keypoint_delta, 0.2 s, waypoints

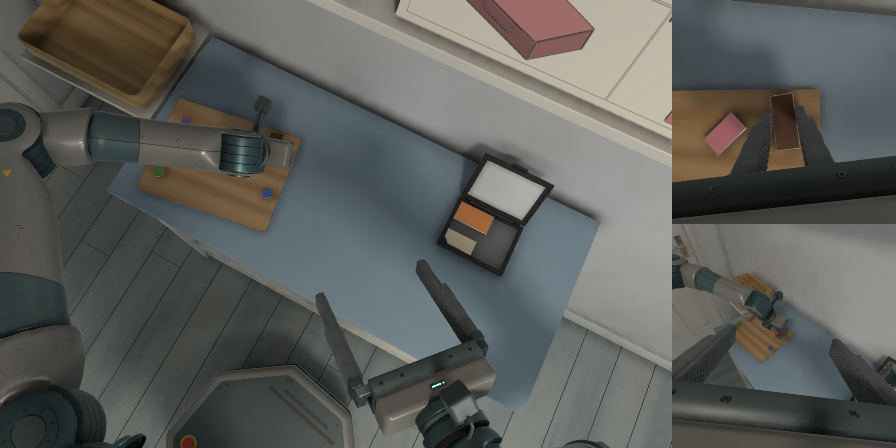R 50 634 88, -37 45 81, 93 17 33, 128. L -136 1016 453, 9 89 45, 98 0 -20, 31. Base. Camera 1045, 0 97 26, 100 0 0

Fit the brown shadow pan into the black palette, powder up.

R500500500500500500500500500 L501489499490501503510501499 B500500500
